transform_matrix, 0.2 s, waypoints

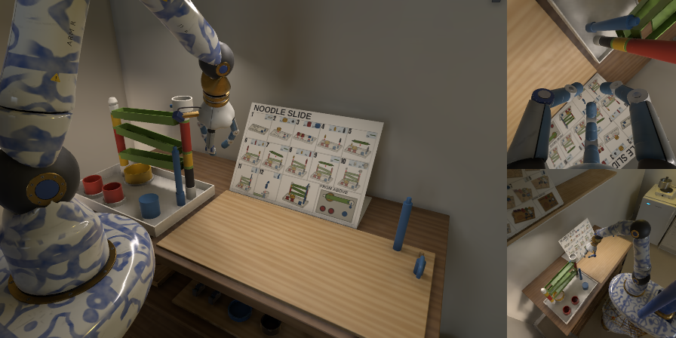R 504 9 222, 29 28 -92, 89 28 37, 31, tips 0 -23 147, 20 12 147, -20 11 146. Base. Camera -151 -484 554, 78 45 -44, 50 -87 0
matrix: -0.356 0.888 0.291 0.504 0.920 0.278 0.277 0.009 0.165 0.367 -0.916 0.222; gripper: 0.031; thumb: 0.000 -0.023 0.147; index: 0.020 0.012 0.147; middle: -0.020 0.011 0.146
base: 0.000 0.000 0.000

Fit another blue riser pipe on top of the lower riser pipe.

matrix: -0.276 0.907 0.319 0.515 0.951 0.209 0.228 -0.045 0.140 0.366 -0.920 0.220; index: 0.020 0.011 0.146
